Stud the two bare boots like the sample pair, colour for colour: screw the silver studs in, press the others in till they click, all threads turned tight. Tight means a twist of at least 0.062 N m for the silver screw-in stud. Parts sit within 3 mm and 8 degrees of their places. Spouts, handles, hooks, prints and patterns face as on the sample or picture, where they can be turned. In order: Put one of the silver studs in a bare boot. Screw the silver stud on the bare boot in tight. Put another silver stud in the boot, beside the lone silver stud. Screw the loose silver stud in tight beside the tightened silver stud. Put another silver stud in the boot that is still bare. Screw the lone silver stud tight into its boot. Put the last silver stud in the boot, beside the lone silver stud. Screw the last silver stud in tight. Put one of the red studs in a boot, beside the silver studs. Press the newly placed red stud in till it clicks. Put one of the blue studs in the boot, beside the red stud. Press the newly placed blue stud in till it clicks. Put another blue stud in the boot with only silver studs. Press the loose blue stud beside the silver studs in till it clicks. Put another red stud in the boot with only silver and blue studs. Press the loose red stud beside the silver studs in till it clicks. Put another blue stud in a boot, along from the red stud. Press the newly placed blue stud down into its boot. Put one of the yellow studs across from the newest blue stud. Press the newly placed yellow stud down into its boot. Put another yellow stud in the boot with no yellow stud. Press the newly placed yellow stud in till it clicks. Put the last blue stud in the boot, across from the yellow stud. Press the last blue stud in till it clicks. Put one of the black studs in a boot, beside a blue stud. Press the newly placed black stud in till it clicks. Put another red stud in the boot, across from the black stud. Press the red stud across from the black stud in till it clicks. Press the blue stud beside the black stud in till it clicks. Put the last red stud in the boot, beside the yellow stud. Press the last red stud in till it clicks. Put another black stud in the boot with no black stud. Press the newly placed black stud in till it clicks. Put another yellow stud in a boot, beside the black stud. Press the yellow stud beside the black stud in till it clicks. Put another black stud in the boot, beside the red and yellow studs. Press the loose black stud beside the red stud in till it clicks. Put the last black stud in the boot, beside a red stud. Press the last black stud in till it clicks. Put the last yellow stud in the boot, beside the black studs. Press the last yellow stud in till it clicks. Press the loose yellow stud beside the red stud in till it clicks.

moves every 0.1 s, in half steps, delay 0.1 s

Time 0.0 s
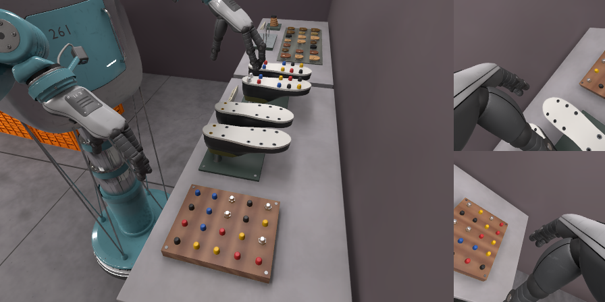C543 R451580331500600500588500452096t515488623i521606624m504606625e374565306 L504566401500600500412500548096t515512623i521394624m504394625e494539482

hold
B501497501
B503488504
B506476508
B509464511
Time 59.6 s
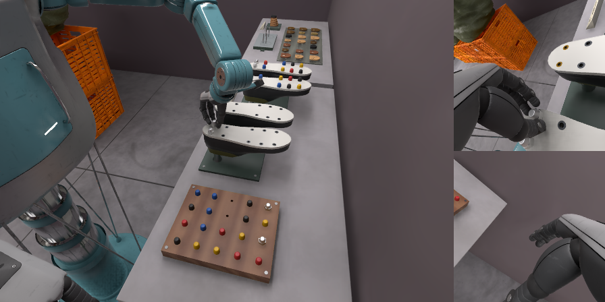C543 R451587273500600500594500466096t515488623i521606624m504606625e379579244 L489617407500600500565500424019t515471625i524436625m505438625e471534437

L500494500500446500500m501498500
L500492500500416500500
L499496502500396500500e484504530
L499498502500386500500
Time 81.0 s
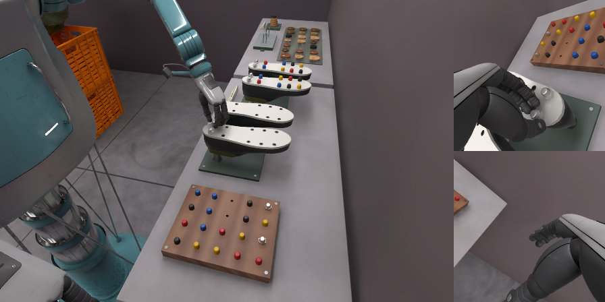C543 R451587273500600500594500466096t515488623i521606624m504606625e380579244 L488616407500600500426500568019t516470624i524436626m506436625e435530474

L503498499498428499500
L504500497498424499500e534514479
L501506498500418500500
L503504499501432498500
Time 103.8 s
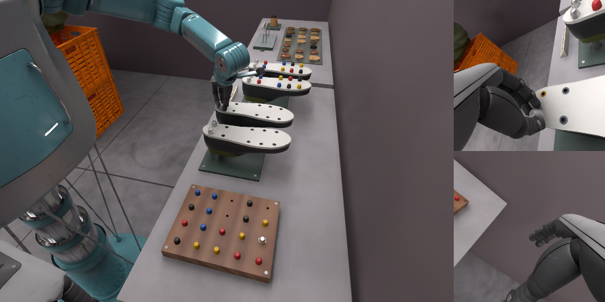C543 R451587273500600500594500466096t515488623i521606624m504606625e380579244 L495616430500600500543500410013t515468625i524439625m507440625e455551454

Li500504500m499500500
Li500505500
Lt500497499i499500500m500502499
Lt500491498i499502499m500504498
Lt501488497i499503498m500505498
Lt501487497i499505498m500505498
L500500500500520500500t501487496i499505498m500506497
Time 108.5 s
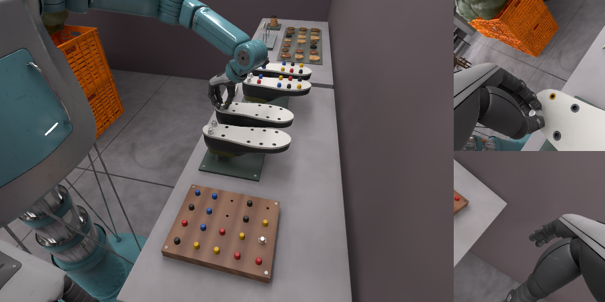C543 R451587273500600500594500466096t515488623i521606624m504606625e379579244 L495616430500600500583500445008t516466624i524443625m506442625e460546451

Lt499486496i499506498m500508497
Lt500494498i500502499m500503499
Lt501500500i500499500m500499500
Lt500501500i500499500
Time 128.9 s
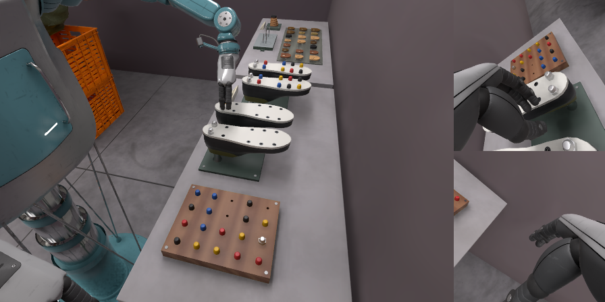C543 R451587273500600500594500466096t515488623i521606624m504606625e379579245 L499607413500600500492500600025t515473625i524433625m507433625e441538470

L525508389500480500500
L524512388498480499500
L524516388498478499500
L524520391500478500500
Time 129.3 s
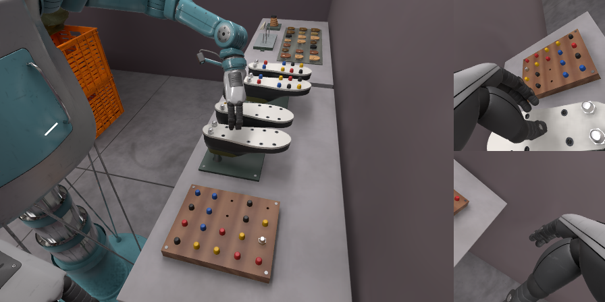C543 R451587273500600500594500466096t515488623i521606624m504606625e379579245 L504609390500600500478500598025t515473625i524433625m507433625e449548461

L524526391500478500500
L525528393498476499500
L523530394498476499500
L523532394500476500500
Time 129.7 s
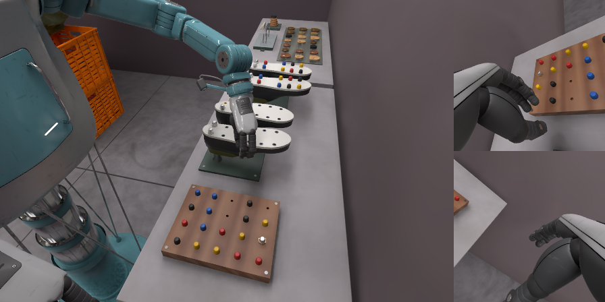C543 R451587273500600500594500466096t515488623i521606624m504606625e379579245 L509614370500600500464500593025t515473625i524433625m507433625e456556450

L523538394500478500500
L524540395501478498500
L522544399501478498500
L523548401499480497500
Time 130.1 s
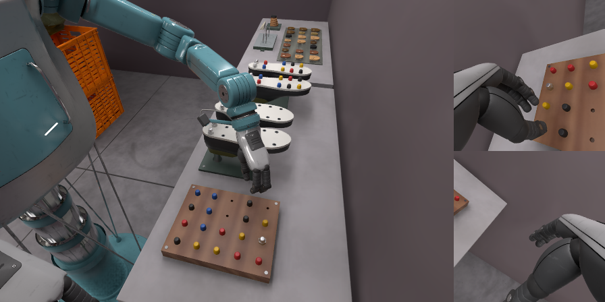C543 R451587273500600500594500466096t515488623i521606624m504606625e380579245 L514622348500600500450500586025t515473625i524433625m507433625e462564430

L522556408498484499500
L520562416500486500500
L513562437500490500500
L508558464501494498500
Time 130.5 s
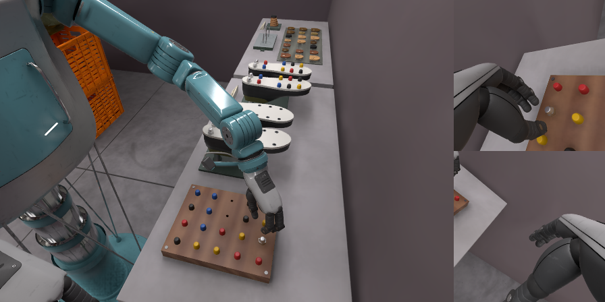C543 R451587273500600500594500466096t515488623i521606624m504606625e380579245 L519633328499600500440500580025t515473625i524433625m507433625e463569407

L504550488
L501540498
L499524502
L499510502
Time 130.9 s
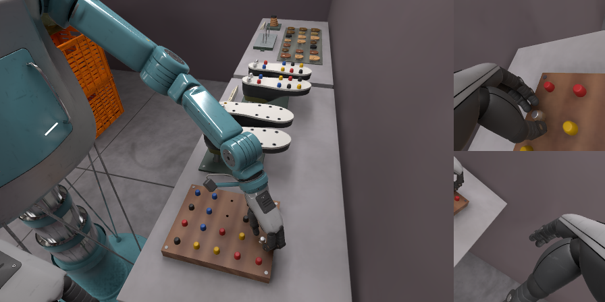C543 R451587273500600500594500466096t515488623i521606624m504606625e379579245 L519642325500600500439500579025t515473625i524433625m507433625e461571397

hold
hold
L502504501t500496500i500503500m500503500
L503506499t500494500i500505500m500505500
L501504498t500494500m500505500
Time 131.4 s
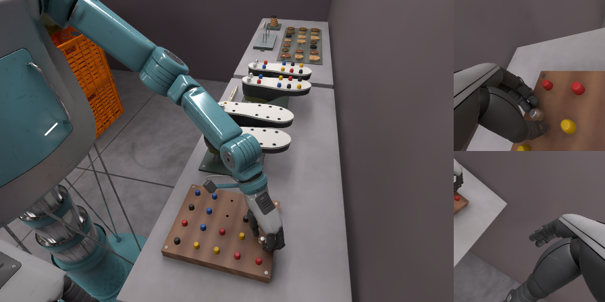C543 R451587273500600500594500466096t515488623i521606624m504606625e379579245 L519643326500600500439500579024t515473625i524434625m507434625e461571396

Lt500494499i500505500m500505500
Lt500493499i500505500m500505500
Li500505500m500505500
Lt500499500i500501500m500501500
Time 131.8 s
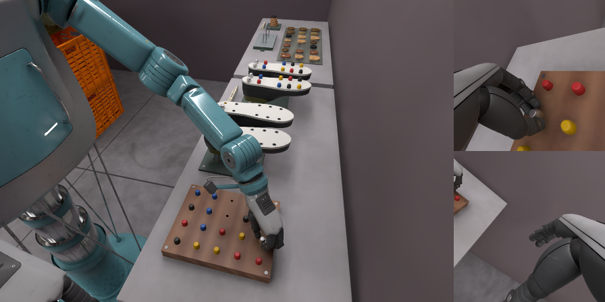C543 R451587273500600500594500466096t515488623i521606624m504606625e379579245 L520643325500600500439500579013t515468625i524440626m507440626e461571395

Lt501494498i499502499m500502499
Lt501489496i499504498m500504497
Lt501486495i499506498m499506497
Li499506498
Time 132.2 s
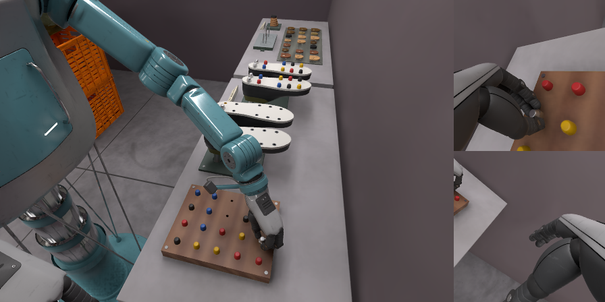C543 R451587273500600500594500466096t515488623i521606624m504606625e379579245 L519643325500600500439500579011t515466624i524440625m507441625e461571395

Li499507498
L499498502
L499494502
L500490500
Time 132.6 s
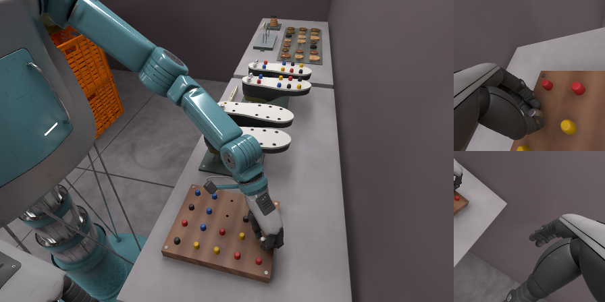C543 R451587273500600500594500466096t515488623i521606624m504606625e379579245 L519643325500600500439500579009t515465624i524440625m506441625e461571396

L501488498
hold
hold
hold
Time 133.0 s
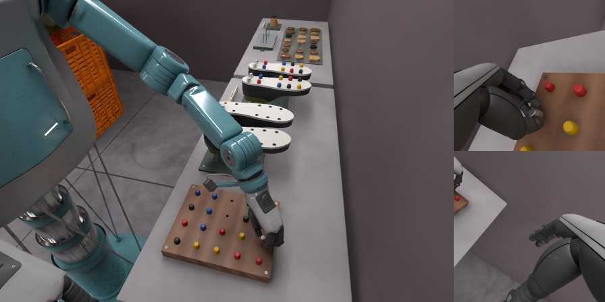C543 R451587273500600500594500466096t515488623i521606624m504606625e379579245 L519641325500600500439500579009t515465624i524440626m506442625e461571397

L500486504500484500500
L497470510500466500500
L494452528500454500500
L492440548500450500500
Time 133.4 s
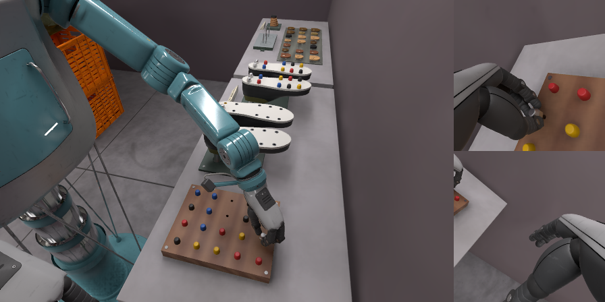C543 R451587273500600500594500466096t515488623i521606624m504606625e379579244 L519639326500600500430500572009t515465624i524440626m506442625e461572400

L489434571500444500500
L484436585500440500500t502489497i498508497e492504570
L482442593500436500500
L481448594499432502500
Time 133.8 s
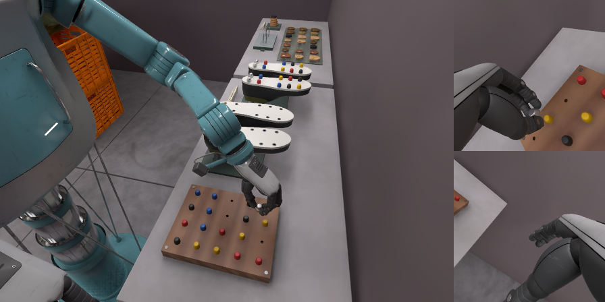C543 R451587273500600500594500466096t515488623i521606624m504606625e379579245 L517625340500600500408500539009t515465624i524441625m506442625e459574414

L481454599499428502500
L480460601502426501500
L479464602502426501500
L479468602501424503500e491500525
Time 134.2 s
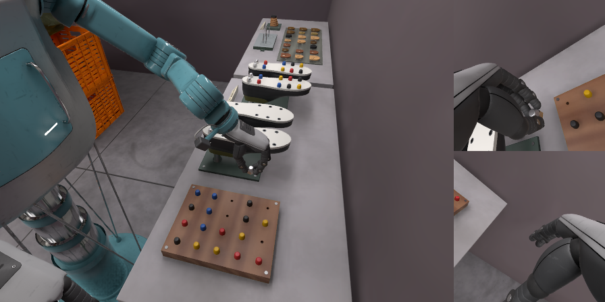C543 R451587273500600500594500466096t515488623i521606624m504606625e379579245 L513615360501600499401501489009t515466624i524441625m506442625e455575424

L480472605501422503500
L481476603501424503500e497494523
L482482588501434503500e527448544
L485486574501446503500e552400560
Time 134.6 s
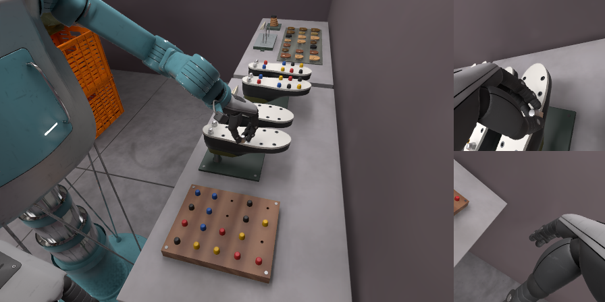C543 R451587273500600500594500466096t515488623i521606624m504606625e379579245 L508608382501600499421500439009t515466624i524441625m506442625e453575430

L487488575503448504500e549390558
L484490589501440503500e531402553
L480490601501430503500e513416552
L480492610498428504500e496436550
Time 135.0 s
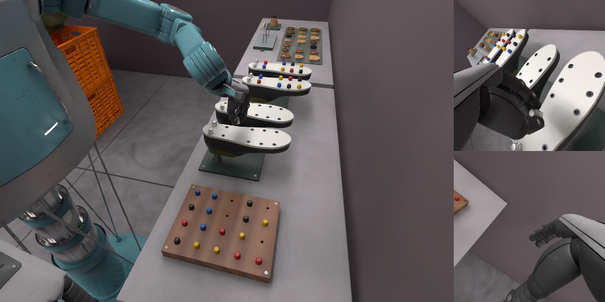C543 R451587273500600500594500466096t515488623i521606624m504606625e379579245 L505606399501600500452501412009t515466624i524441625m506442625e461555442

L479496611498430504500e483454550
L480504610499434502500e475472548
L480512605502436501500e472482544
L481520594502440501500
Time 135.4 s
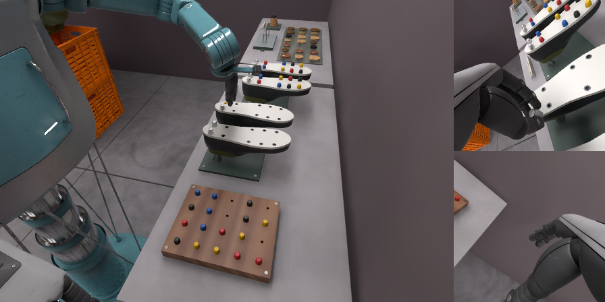C543 R451587273500600500594500466096t515488623i521606624m504606625e379579245 L501605422501600500501500400009t515466624i524441625m506442625e458545453

L485526578499446502500
L491528552499452502500
L495526527500458500500t500488496
L498516508502474501500
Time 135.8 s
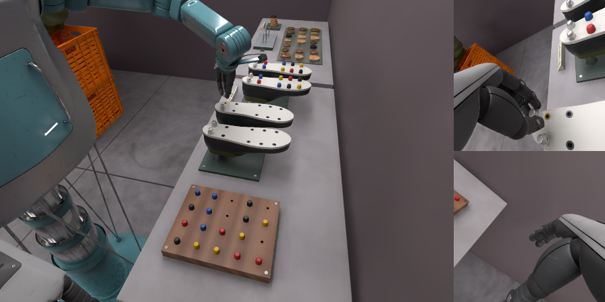C543 R451587273500600500594500466096t515488623i521606624m504606625e379579245 L497610438500600499540500408009t515466624i524441625m506442625e454544458

hold
hold
L500500500
hold
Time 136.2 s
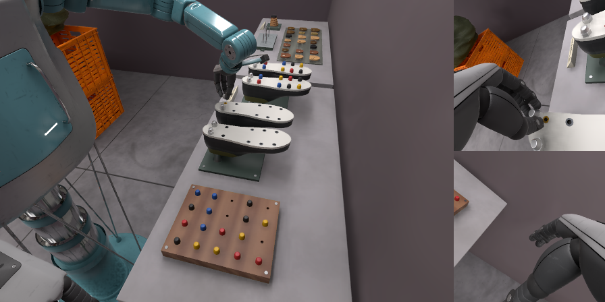C543 R451587273500600500594500466096t515488623i521606624m504606625e379579245 L497612439500600500551500414009t514466624i524441625m506442625e454545457

L500506500
L500514500
L500520500
L500518500
L502514501
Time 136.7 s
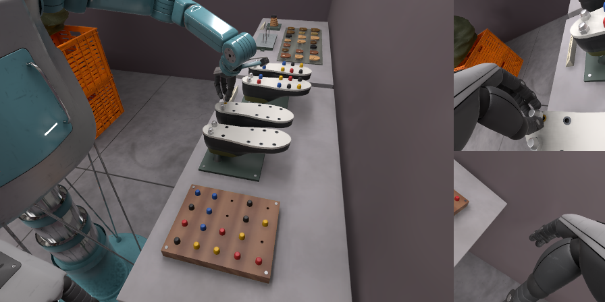C543 R451587273500600500594500466096t515488623i521606624m504606625e379579245 L497614439499600500550500414009t514466624i524441625m506442625e454546457

L502510501
L500506500
hold
Lt502488496m501504498
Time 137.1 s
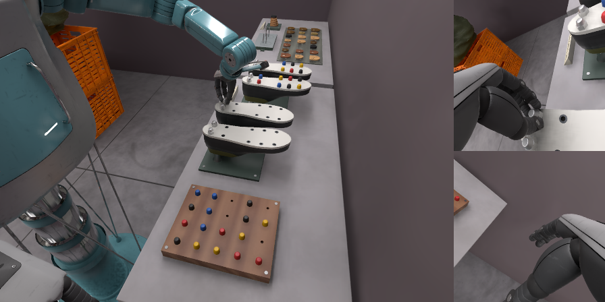C543 R451587273500600500594500466096t515488623i521606624m504606625e379579245 L497616439499600500550500414009t514466624i524441625m506442625e455547456

hold
hold
L500500500499534497500t503485496i498509497m500505498
L500500500499572497500t503485495m499506498
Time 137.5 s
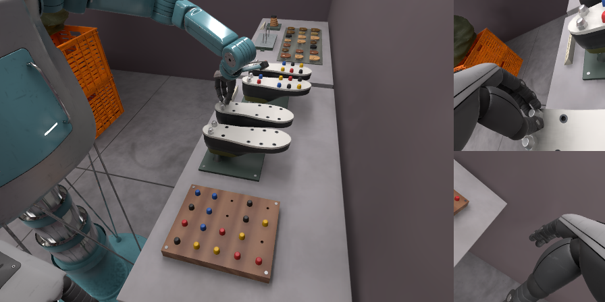C543 R451587273500600500594500466096t515488623i521606624m504606625e379579245 L497616439499600500550500414010t514466624i524441625m507442625e455547456

L500500500500596500500t503483494i498510496m499507497
L502500501500606500500t503482494i498511496m499508497
L500500500500612500500
L499500502500614500500
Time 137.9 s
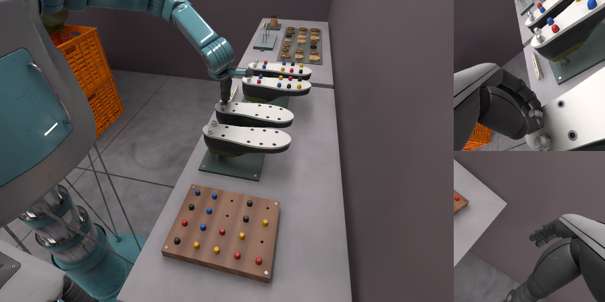C543 R451587273500600500594500466096t515488623i521606624m504606625e379579245 L497616439500600500490500401009t515466624i524442625m506442625e448543464

L499502502500614500500t503481493
L502502501500614500500
L502500501500614500500
L500500500499610502500
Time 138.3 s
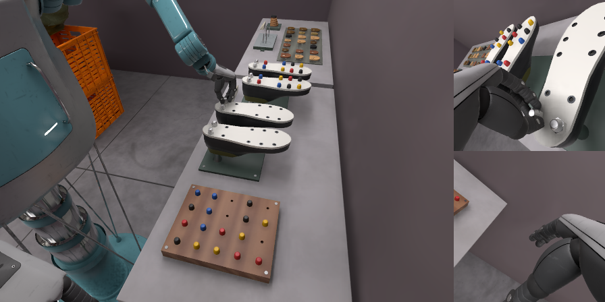C543 R451587273500600500594500466096t515488623i521606624m504606625e379579245 L497617439500600500419500441009t515466624i524442625m506443625e436532474

L501500503499598502500
L499502502499586502500
L500502500500576500500
L500502500498556499500
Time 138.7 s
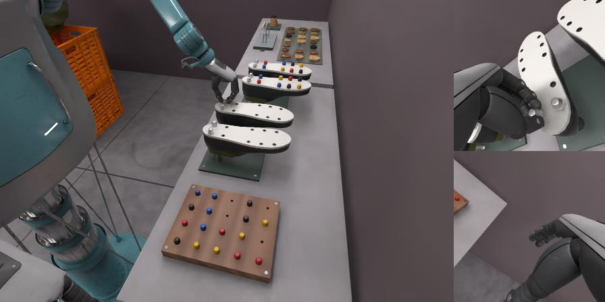C543 R451587273500600500594500466096t515488623i521606624m504606625e379579245 L497617439499600501400499510008t516465624i524442625m506442625e428523478

L500500500498538499500
L500500500500528500500
L500502500500528500500t501483494i497511496
L500502500500528500500
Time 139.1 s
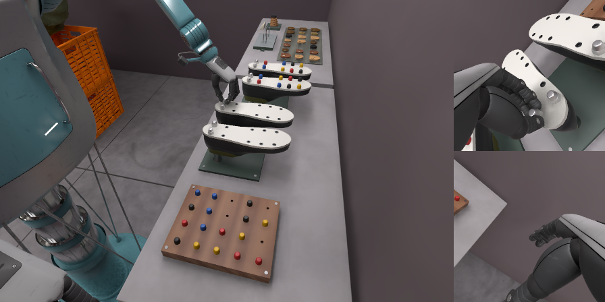C543 R451587273500600500594500466096t515488623i521606624m504606625e379579245 L497617440500600500409500541008t516465624i524442625m506442625e428521478

L502502501502526501500
L502502501502526501500
L501500503500530500500
L501502503500540500500
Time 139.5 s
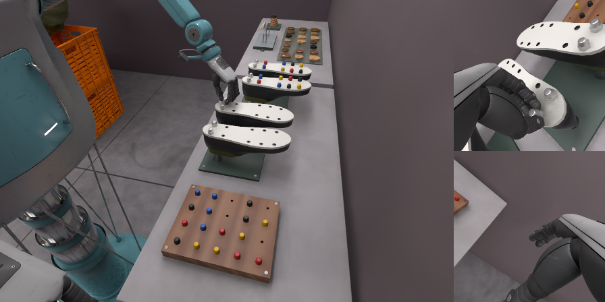C543 R451587273500600500594500466096t515488623i521606624m504606625e379579245 L497617440500600501418500558008t516465624i523441625m505443625e430521477

L500502500500550500500
L500500500500556500500
L500500500500558500500
L502500501500576500500
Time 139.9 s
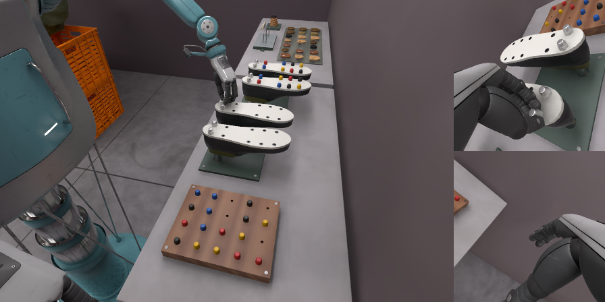C543 R451587273500600500594500466096t515488623i521606624m504606625e379579245 L497617440500600500446500584009t516465624i523441625m505443625e432527476

L502502501500598500500
L502502501500610500500e561558458
L500502500501614498500
L501500498503616499500t500482494
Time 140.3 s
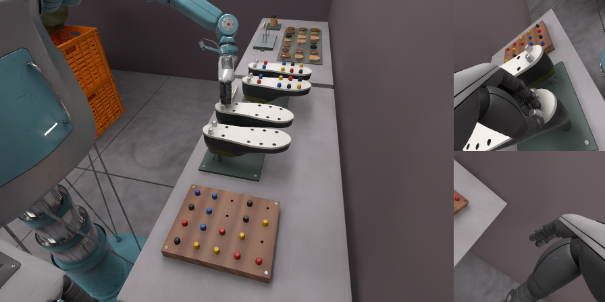C543 R451587273500600500594500466096t515488623i521606624m504606625e379579245 L497617440500600499513501599009t516465624i523441625m505443625e443538469

L500502500503614499500
L500502500502614501500
L500502500503616499500e553512442
L500502500503616499500
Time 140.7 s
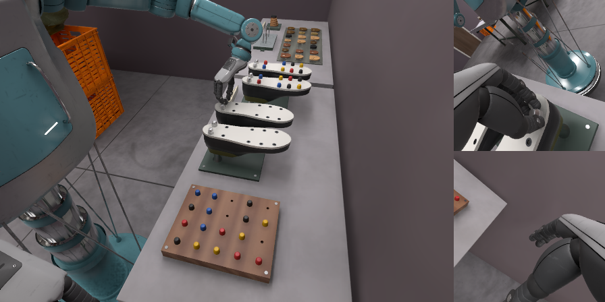C543 R451587273500600500594500466096t515488623i521606624m504606625e379579245 L497617439500600498576501566008t516466624i523441625m505444625e453544459

L500502500503614499500
L500500500503606499500t499482493m501505497
L500500500503594499500
L500500500503560499500
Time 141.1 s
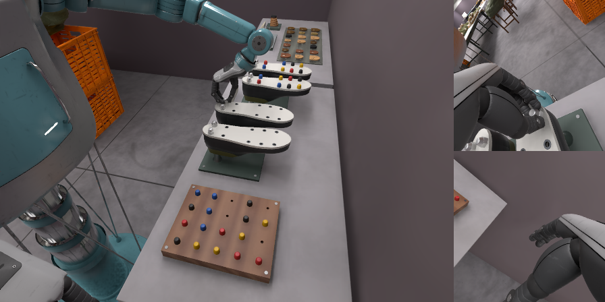C543 R451587273500600500594500466096t515488623i521606624m504606625e379579245 L497617439499600499600500491009t516466624i523441625m506443625e459544452

L500500500501526498500
hold
Lt501484495m500506498
Lt501488497i499508497m500504499
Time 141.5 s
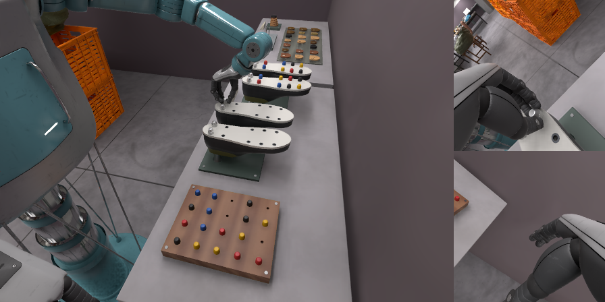C543 R451587273500600500594500466096t515488623i521606624m504606625e379579245 L497617439500600500593500464009t514466624i523441625m507442625e459544452

Lt500493498i499505498m500502499
Lt500498500i500501500m500501500
Lt500500499i500499500m500499500
Lt500501500i500498500m500499500
Lt500502500i499498500m500498500
Lt500502500i499498500m500497500
Lt500502500i499498500m500497500
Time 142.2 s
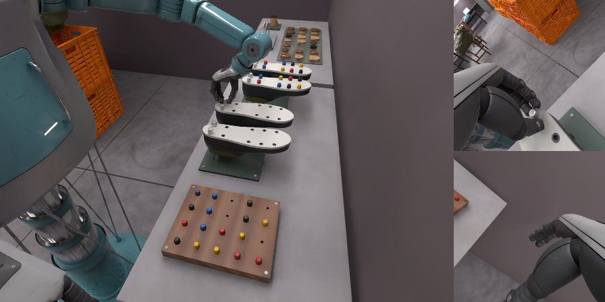C543 R451587273500600500594500466096t515488623i521606624m504606625e379579245 L497617439500600500593500464014t513468624i523439625m507440625e459544452

Li500498500
Lt501501500m500498500
hold
L500498500500486500500
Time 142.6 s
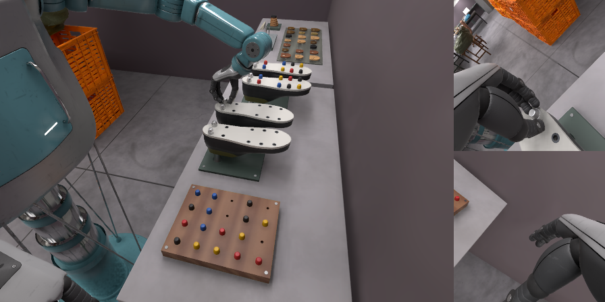C543 R451587273500600500594500466096t515488623i521606624m504606625e379579245 L497617439500600500593500464018t514470624i523437625m507437625e459544452

L502494501500454500500t501500500e503494499
L500492500500424500500
L502494501500402500500
L499500502500390500500
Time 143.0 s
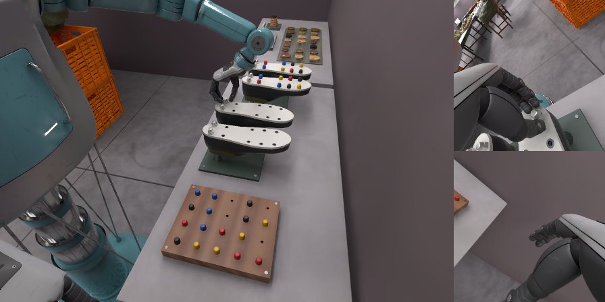C543 R451587273500600500594500466096t515488623i521606624m504606625e379579245 L497615439500600500600500502019t515470624i523436625m507436625e459543452

L499500502500386500500
L499500502500386500500
L500500500500388500500
L500500500498386499500e438464565
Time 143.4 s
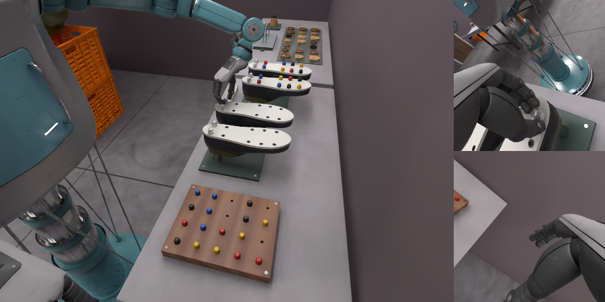C543 R451587273500600500594500466096t515488623i521606624m504606625e379579245 L497616440500600501558500581019t515470624i523436625m507436625e450542463

L501500498498386499500m499500500
L500502500498386499500
L498500499500386500500
L496498500500394500500
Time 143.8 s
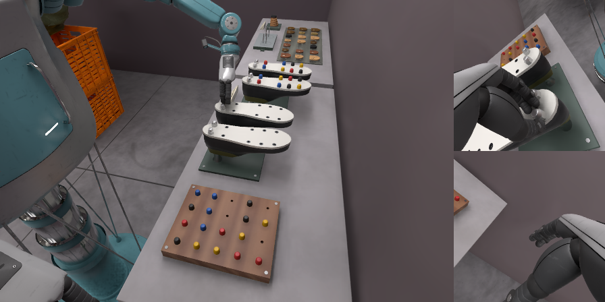C543 R451587273500600500594500466096t515488623i521606624m504606625e379580245 L497616440500600500489499599019t515470624i523436625m506436625e439535472

L496498498498416499500
L498500499499436497500
L500502500500442500500
L498502499500448500500
